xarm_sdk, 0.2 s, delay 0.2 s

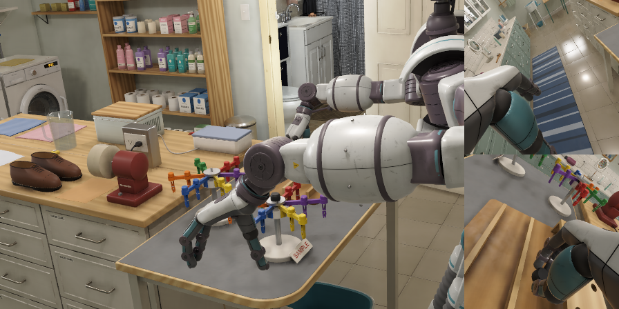R 585 -605 78, 0 0 -100, 41 91 0, 20, tips 22 36 153, 34 76 154, 9 78 155. L 423 601 336, 0 0 -100, -100 0 0, 119, tips 21 14 152, 30 -130 154, 6 -130 154. Base. Camera 2 1582 952, 35 -87 -35, -94 -33 -9
right.set_servo_cartesian([585.5, -605.4, 78.0, 179.9, 0.0, 155.5])
right.set_gripper_position(146)
right.move_thumb(21.9, 36.1, 153.3)
right.move_index(33.6, 76.1, 154.3)
right.move_middle(9.2, 77.8, 155.3)
left.set_servo_cartesian([422.9, 600.5, 336.0, -180.0, 0.1, -90.0])
left.set_gripper_position(850)
left.move_thumb(21.5, 13.6, 151.9)
left.move_index(29.9, -129.7, 153.6)
left.move_middle(5.8, -130.2, 154.5)
base.move(0.0, 0.0, 0.0)

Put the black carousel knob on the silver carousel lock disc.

right.set_servo_cartesian([622.2, -532.7, 137.5, 179.9, -0.1, 165.9])
right.set_gripper_position(37)
right.move_thumb(22.9, 50.0, 149.8)
right.move_index(32.9, 71.7, 152.8)
right.move_middle(8.4, 68.7, 151.7)
left.set_servo_cartesian([423.1, 600.8, 335.5, -180.0, 0.1, -90.0])
base.move(0.0, 0.1, 0.0)
